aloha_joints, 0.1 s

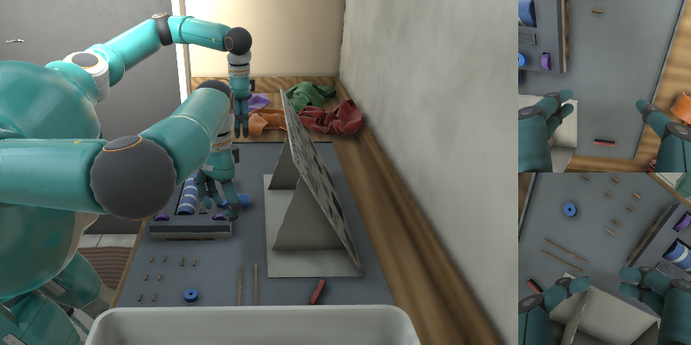R joints 116 61 -77 118 101 -87 -41, 425 -102 123, 0 -1 -100, -55 84 -1, 36, tips 0 -27 129, 12 26 131, -12 26 131. L joints 101 92 -68 113 -78 89 138, 460 322 134, 1 -1 -100, -5 100 -1, 90, tips 0 54 146, 12 -52 147, -12 -53 147. Torso joints 400. Base. Camera 490 -807 606, 2 87 -49, 100 -2 0
[1.761, 1.602, -1.184, 1.965, -1.360, 1.550, 2.417, 0.71, 0.000, 0.054, 0.146, 0.012, -0.052, 0.147, -0.012, -0.053, 0.147, 2.025, 1.057, -1.340, 2.054, 1.755, -1.522, -0.710, 0.28, 0.000, -0.027, 0.129, 0.012, 0.026, 0.131, -0.012, 0.026, 0.131, 0.400, 0.000, 0.000, 0.000]

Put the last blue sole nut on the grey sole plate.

[1.762, 1.602, -1.183, 1.966, -1.360, 1.551, 2.418, 0.71, 0.000, 0.054, 0.146, 0.012, -0.052, 0.147, -0.012, -0.053, 0.146, 2.002, 1.126, -1.324, 2.117, 1.753, -1.521, -1.111, 0.29, 0.000, -0.028, 0.129, 0.012, 0.026, 0.131, -0.012, 0.026, 0.131, 0.400, 0.000, 0.000, 0.000]
